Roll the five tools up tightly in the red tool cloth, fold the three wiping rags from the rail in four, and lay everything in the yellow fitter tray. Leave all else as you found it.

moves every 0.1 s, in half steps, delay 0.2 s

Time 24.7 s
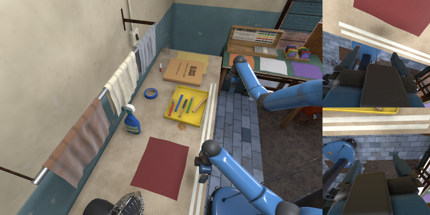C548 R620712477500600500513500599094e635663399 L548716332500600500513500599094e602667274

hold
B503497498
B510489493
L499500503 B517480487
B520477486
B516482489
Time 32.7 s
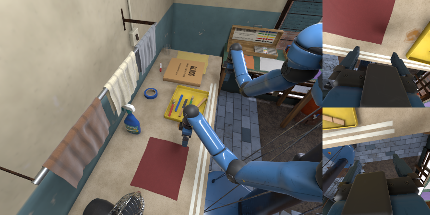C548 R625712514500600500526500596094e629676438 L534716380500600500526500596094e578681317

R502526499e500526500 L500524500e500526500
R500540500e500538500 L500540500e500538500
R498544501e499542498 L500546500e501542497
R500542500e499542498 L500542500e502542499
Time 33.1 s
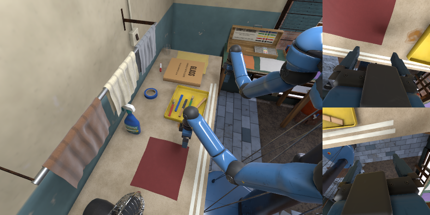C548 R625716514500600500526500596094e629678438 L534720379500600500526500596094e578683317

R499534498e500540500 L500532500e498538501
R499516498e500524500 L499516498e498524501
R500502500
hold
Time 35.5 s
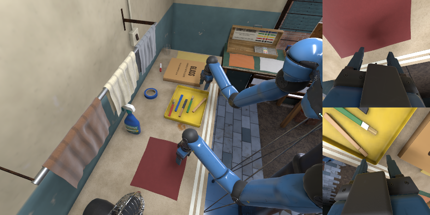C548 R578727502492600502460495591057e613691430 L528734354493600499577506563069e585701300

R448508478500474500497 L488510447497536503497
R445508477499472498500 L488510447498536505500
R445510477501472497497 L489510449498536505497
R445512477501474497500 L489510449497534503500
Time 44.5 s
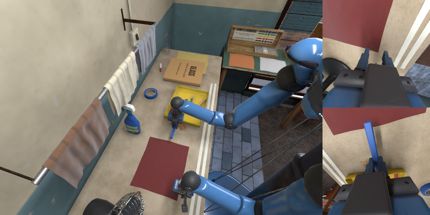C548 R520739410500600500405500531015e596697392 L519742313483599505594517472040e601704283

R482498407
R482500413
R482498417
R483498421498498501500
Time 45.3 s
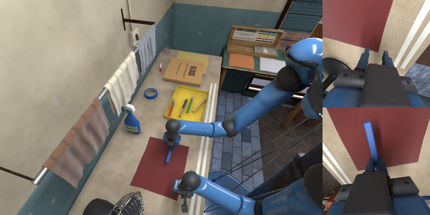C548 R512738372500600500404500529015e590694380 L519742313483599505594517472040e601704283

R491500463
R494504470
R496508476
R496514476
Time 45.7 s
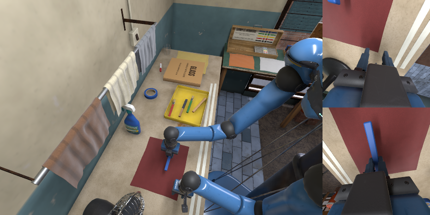C548 R510739362500600500404500529015e588692377 L519742313483599505594517472040e601704283

R496520476
R495526480
R496528482
R497526484
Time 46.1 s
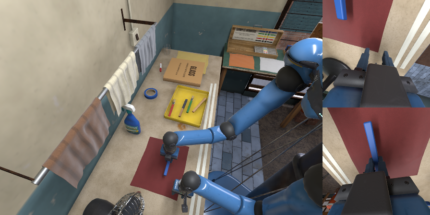C548 R509743357500600500404500529015e586691375 L519742313483599505594517472040e601704283

R498522488
R499516492
R500510494
hold
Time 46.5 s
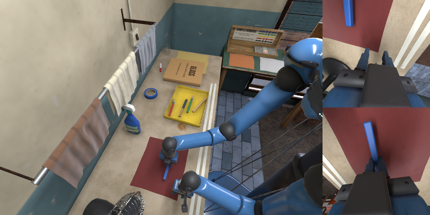C548 R509748354500600500404500529015e586691374 L519742313483599505594517472040e601704283

R500502500
R500500500
hold
hold
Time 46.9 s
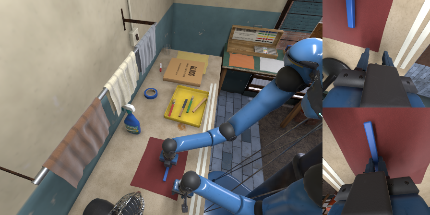C548 R508750353500600500404500529015e586691374 L519742313483599505594517472040e601704283

hold
R500500500
R500502500
R500504500
R500504500
R500504500
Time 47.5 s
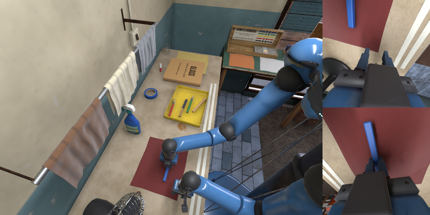C548 R508750353500600500404500529015e586691374 L519742313483599505594517472040e601704283

R500504500
R500504500
R500504500
hold
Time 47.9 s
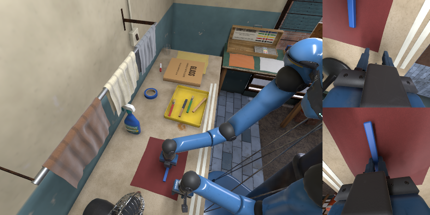C548 R508751353500600500404500529015e586691374 L519742313483599505594517472040e601704283

R502502499
R502504499
hold
hold
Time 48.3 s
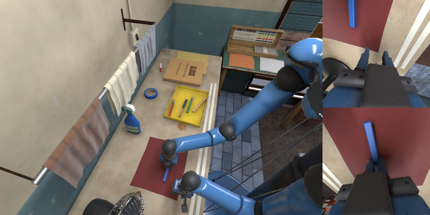C548 R508752353500600500404500529015e586691374 L519742313483599505594517472040e601704283

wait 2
R500500500
R500502500
R499502503
R499504503
hold
R500500500
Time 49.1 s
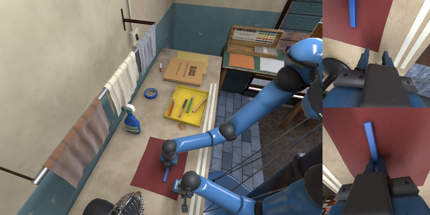C548 R508752353500600500404500529015e585690374 L519742312483598505594517472040e601704283

hold
hold
hold
hold
hold
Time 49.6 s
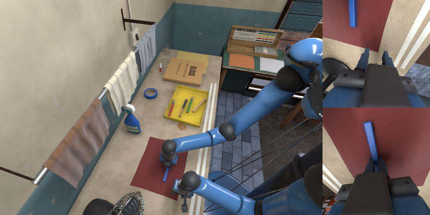C548 R508752353500600500404500529015e585691374 L519742312483598505594517472040e601704283

R500502500500500500512
hold
hold
hold
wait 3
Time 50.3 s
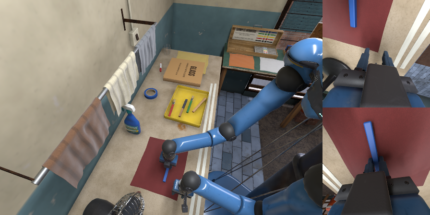C548 R508752353500600500404500529027e585691374 L519742313483599505594517472040e601704283

R502498499
hold
hold
hold
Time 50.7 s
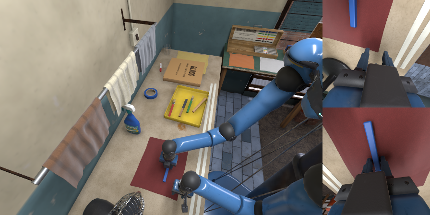C548 R508752353500600500404500529027e586691374 L519742313483599505594517472040e601704283

R500492500
R501482502
R501470504
R501462504
R501458504
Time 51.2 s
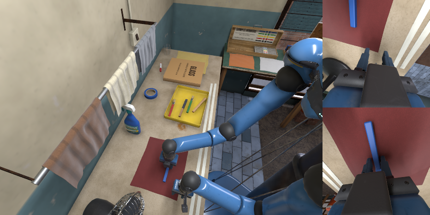C548 R509750353500600500404500529027e586691374 L519742313483599505594517472040e601704283

R502460506
R502468506
R501478508
R503488514
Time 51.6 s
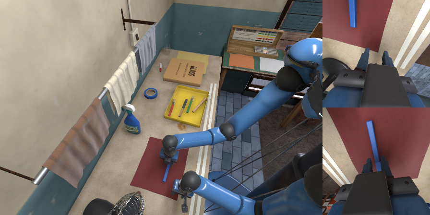C548 R509741354500600500404500529027e586691374 L519742313483599505594517472040e601704283

R505496520
R508500529
R512502540
R516502552
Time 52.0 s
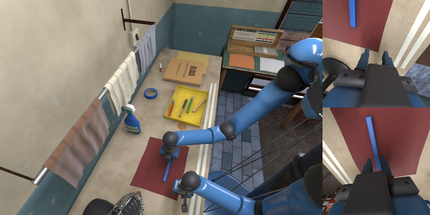C548 R509739358500600500404500529027e587692376 L519742312483599505594517472040e601704283

R517500560500502500500
R518500570
R520500576
R524500581500502500500
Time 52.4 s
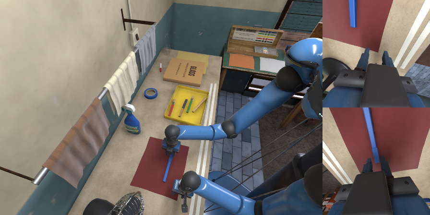C548 R513739370500600499405500530027e592695381 L519742313483599505594517472040e601704283

R525500589
R524500593502502499500
R527500596502502499500
R528500598
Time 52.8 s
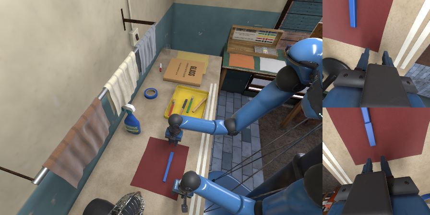C548 R518739389500600499405500531027e597697388 L519742313483599505594517472040e601704283

R528500600500502500500
R528500600
R527500601502502499503
R527500601502504499500
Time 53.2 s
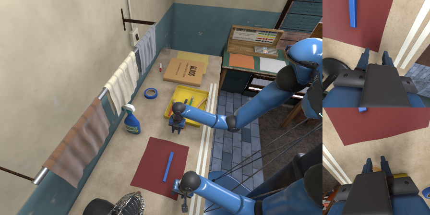C548 R524739411500600499405500533027e600698394 L519742313483599505594517472040e601704283

R525500597
R526500593
R525500591502502499503
R523500585
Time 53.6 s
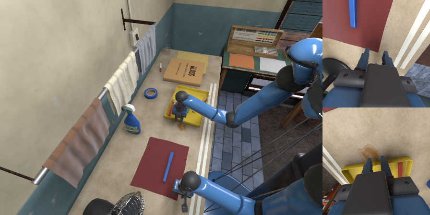C548 R530739433500600499406500534030e601697401 L519742313483599505594517472040e601704283

R521498579
R521500571500502500500
R518500564
R515500554
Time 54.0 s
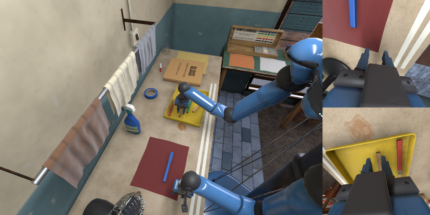C548 R535739452500600499406500535030e600695409 L519742313483598505594517472040e601704283

R514498546
R510500535503502501500
R506500523
R505502515
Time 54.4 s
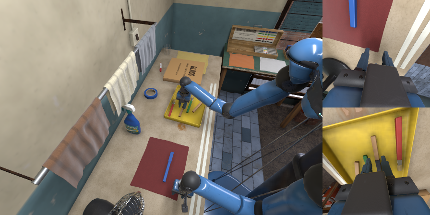C548 R538739463500600499407500536030e599694413 L519742313483599505594517472040e601704283

R503506509
R503512508
R503518508
R502522506
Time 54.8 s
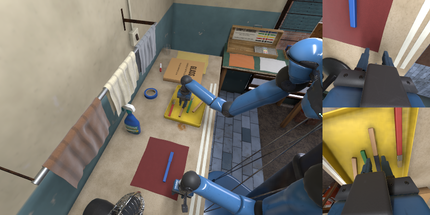C548 R539741466499600500407500536030e599693414 L519742313483599505594517472040e601704283

R502522506
R502524506
R501522504
R501520504
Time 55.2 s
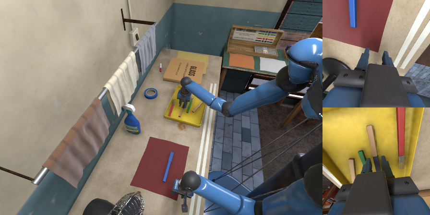C548 R540746468500600500407500536030e600693415 L519742313483599505594517472040e601704283

R501518504
R501514502
R500508500
hold
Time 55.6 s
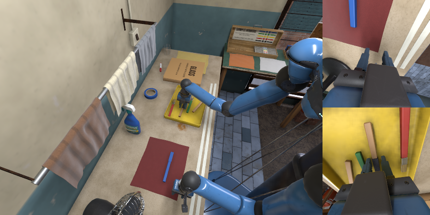C548 R540750469500600500407500537030e600693415 L519742313483599505594517472040e601704283

hold
R500500500
hold
R500500500500500500470
hold
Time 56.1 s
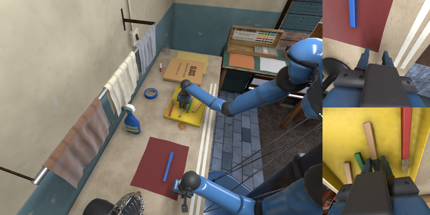C548 R540751469500600500407500536030e600693415 L519742313483599505594517472040e601704283

hold
hold
hold
hold
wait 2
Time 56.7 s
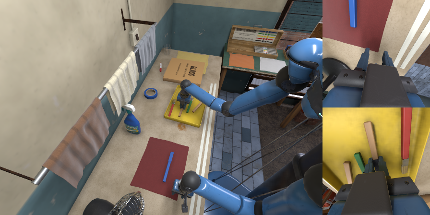C548 R540751469500600500407500536017e600693415 L519742313483599505594517472040e601704283

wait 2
R502492499
R501482497
R499472496
R498464494
R497462492
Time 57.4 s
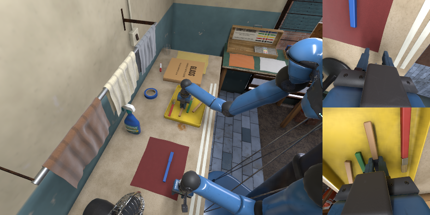C548 R540749468499600500407499536017e600693415 L519742313483599505594517472040e601704283

R497464492
R497470492
R497478491
R495490485
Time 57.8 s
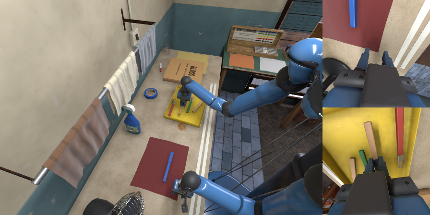C548 R539741467499600500407499537017e599693415 L519742313483599505594517472040e601704283

R495496479
R491498469
R489498462
R485500452499498498500
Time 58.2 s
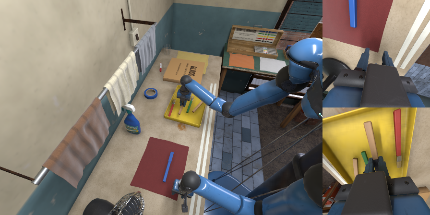C548 R538739463500600500407500537017e599694412 L519742313483599505594517472040e601704283

R483500445
R481498439500498500500
R479500433
R476500426498498501500
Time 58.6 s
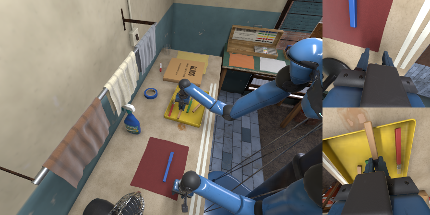C548 R535738452500600500407500536017e600696407 L519742313483599505594517472040e601704283

R474498420
R473498416500498500500
R474500414500498500500
R474498412498498501500
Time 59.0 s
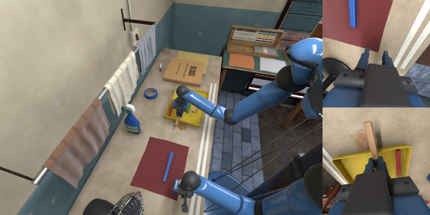C548 R529738435500600500406500534017e599697400 L519742313483599505594517472040e601704283

R471498411498498501500
R470500409
R470500409500498500500
R471498411500496500500
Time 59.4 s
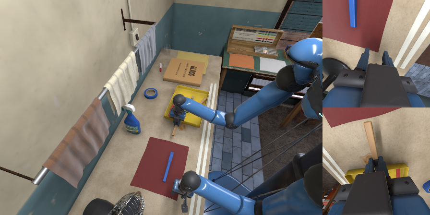C548 R523738415500600500406500533017e598697394 L519742313483599505594517472040e601704283

R471498411
R474498414498498501500
R475498416
R474498420498498501500
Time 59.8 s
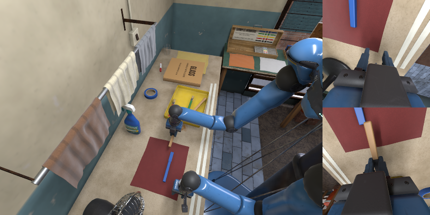C548 R516738395500600500405500531017e594696388 L519742313483599505594517472040e601704283

R476500426
R478498429
R480498435500498500500
R482498443
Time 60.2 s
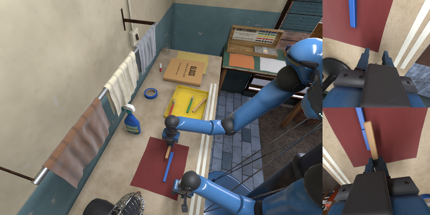C548 R511738378500600500405500530017e589693382 L519742313483599505594517472040e601704283

R485500450
R486498460
R491500469
R493502475
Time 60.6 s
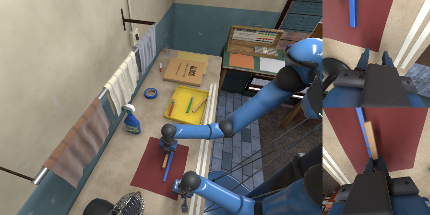C548 R507738365500600500404500529017e585690378 L519742312483599505594517472040e601704283

R495506479
R495512480
R495516480
R494518483
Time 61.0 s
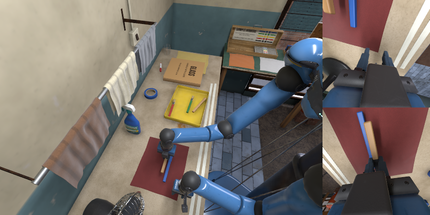C548 R505739360500600500404500529017e583689376 L519742313483599505594517472040e601704283

R495518485
R495518487
R499518490
R499514492
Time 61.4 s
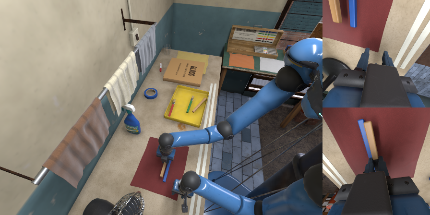C548 R504743356500600500404500529017e582688374 L519742313483599505594517472040e601704283

R498508494
hold
R500500500
hold
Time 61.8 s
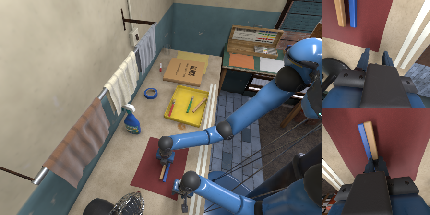C548 R504746354500600500404500529017e581688373 L519742313483599505594517472040e601704283

hold
R502500499
R502504499
R500506500
R501508502
R501506502
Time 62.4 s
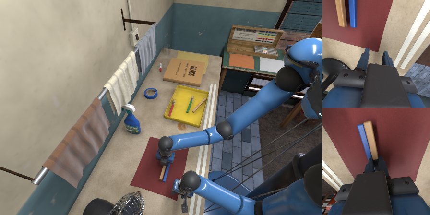C548 R504747354500600500404500529017e581688373 L519742313483599505594517472040e601704283

R500506500
R500506500
R500506500
R500506500
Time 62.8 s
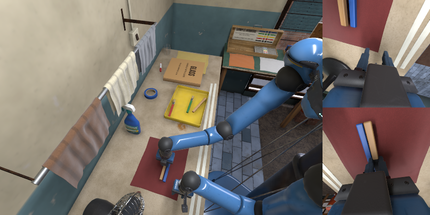C548 R504749355500600500404500529017e581688374 L519742313483599505594517472040e601704283

hold
hold
R502500499500500500510
R502500499500500500508
hold
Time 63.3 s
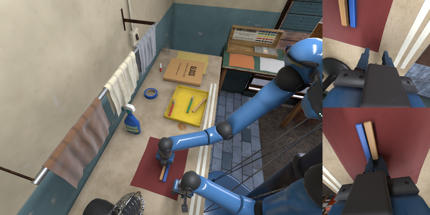C548 R504749355500600500404500529017e581688374 L519742313483599505594517472040e601704283

hold
hold
hold
hold
hold
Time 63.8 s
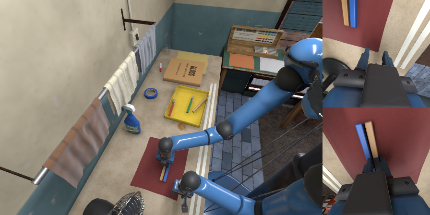C548 R504749355500600500404500529025e581688374 L519742313483599505594517472040e601704283

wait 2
R500494500
R501486502
R501478504
R501470504
R501468504
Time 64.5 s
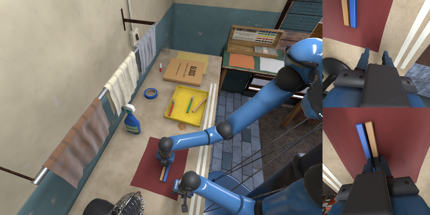C548 R504747355500600500404500529025e582688374 L519742313483599505594517472040e601704283

R502468506
R502474506
R503484508
R504492511
